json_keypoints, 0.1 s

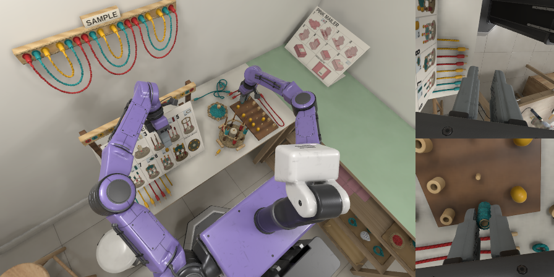R 576 -500 49, 0 0 -100, 2 100 0, 17. L 470 68 312, -50 1 -87, -87 2 50, 19. Base. Camera 122 215 1096, 31 -33 -89, -59 -80 9
{"right": {"points": [575.7, -500.2, 169.2, 575.3, -518.6, 49.2, 576.0, -481.4, 49.2]}, "left": {"points": [530.1, 65.8, 416.4, 453.6, 67.9, 322.0, 487.0, 67.2, 302.7]}, "base": [0.0, 0.0, 0.000]}

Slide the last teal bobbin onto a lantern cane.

{"right": {"points": [575.8, -500.5, 172.4, 575.5, -516.8, 52.4, 576.1, -483.6, 52.5]}, "left": {"points": [530.3, 65.8, 416.2, 453.8, 68.0, 321.8, 487.2, 67.2, 302.6]}, "base": [0.0, 0.0, 0.001]}
